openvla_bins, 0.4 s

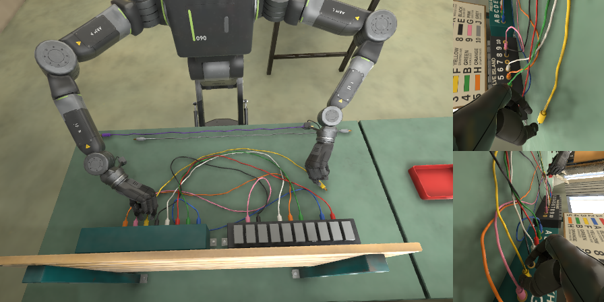R -261 213 750, 7 97 24, 100 -7 -1, 9, tips 15 30 124, 15 64 126, 7 43 74, -10 41 66, -22 39 59. L 340 102 822, 43 85 29, 82 -51 28, 8, tips 15 -30 124, 15 -64 126, 7 -43 74, -10 -40 66, -22 -39 59. Base. Camera 809, -3 -50 -87

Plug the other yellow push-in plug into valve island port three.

128 128 128 128 128 128 24 128 128 128 128 128 128 128 128 128 128 128 128 128 128 128 128 132 134 128 130 131 22 128 128 128 128 128 128 128 128 128 128 128 128 128 128 128 128 128 128
